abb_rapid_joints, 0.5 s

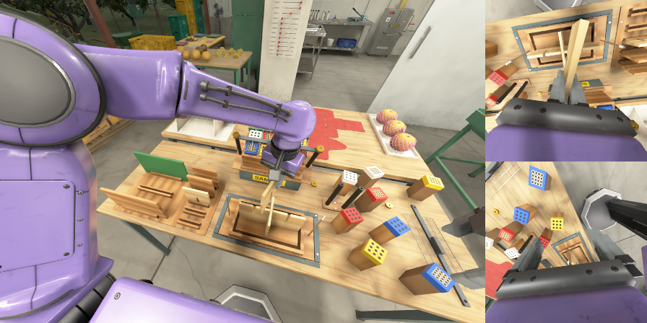R joints 131 99 83 131 4 -164 43, 307 -379 322, 0 1 -100, -94 35 0, 94. L joints 150 0 46 97 -2 -75 53, 430 -15 283, 0 1 -100, 36 93 0, 11. Torso joints 768. Base. Head 13 47. Camera 128 17 677, 67 15 -73, 22 -98 0
T_ROB_R: MoveAbsJ [130.6,98.7,82.8,131.4,3.7,-164.0,42.7], vmax, fine, tool0;
T_ROB_R: g_MoveTo 94.0;
T_ROB_L: MoveAbsJ [150.2,-0.3,45.6,96.6,-2.3,-75.0,52.7], vmax, fine, tool0;
T_ROB_L: g_MoveTo 11.4;
Set_torso [768.4];
Set_base [0.0,0.0,0.0];
Set_head [12.8,46.7];

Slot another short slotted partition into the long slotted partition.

T_ROB_R: MoveAbsJ [130.8,98.5,82.6,131.5,3.4,-163.7,42.6], vmax, fine, tool0;
T_ROB_L: MoveAbsJ [143.7,-14.0,45.1,84.9,0.8,-71.9,70.4], vmax, fine, tool0;
T_ROB_L: g_MoveTo 0.4;
